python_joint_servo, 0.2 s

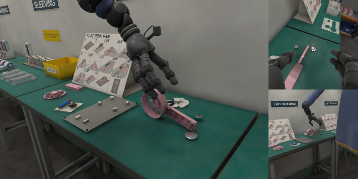R joints 129 -14 -139 96 -72 27 -29, 763 -10 157, 19 -60 -78, -90 -43 12, 115, tips 0 -70 176, 15 68 178, -15 68 178. Torso joints 595. Base. Camera 359 -445 376, 52 78 -36, 81 -58 -7
arm.servo_j([2.256, -0.249, -2.430, 1.675, -1.262, 0.473, -0.514])
arm.gripper.move(0.115)
arm.move_thumb(0.000, -0.070, 0.176)
arm.move_index(0.015, 0.068, 0.178)
arm.move_middle(-0.015, 0.068, 0.178)
torso.move(0.595)
base.move(0.000, 0.000, 0.000)

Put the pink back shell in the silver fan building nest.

arm.servo_j([2.291, -0.265, -2.382, 1.831, -1.264, 0.273, -0.549])
